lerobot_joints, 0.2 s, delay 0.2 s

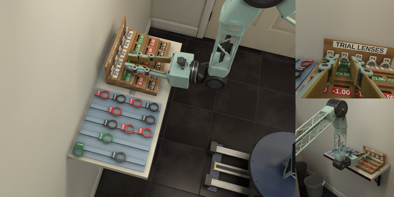R joints -1 61 123 1 -86 0, 966 3 66, 99 -1 -13, -1 -100 0, 34. Torso joints 170. Base. Camera 784 750 1146, 7 -48 -87, -97 -24 6
{"j1.pos": -0.6, "j2.pos": 60.7, "j3.pos": 123.2, "j4.pos": 1.1, "j5.pos": -86.2, "j6.pos": 0.0, "grip.pos": 19, "t1.pos": 169.9, "forward.pos": 0.0, "left.pos": 0.0, "turn_left.pos": 0.0}

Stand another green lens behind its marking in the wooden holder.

{"j1.pos": -1.5, "j2.pos": 52.9, "j3.pos": 126.8, "j4.pos": 1.1, "j5.pos": -72.2, "j6.pos": 2.0, "grip.pos": 19, "t1.pos": 170.0, "forward.pos": 0.0, "left.pos": 0.0, "turn_left.pos": 0.0}
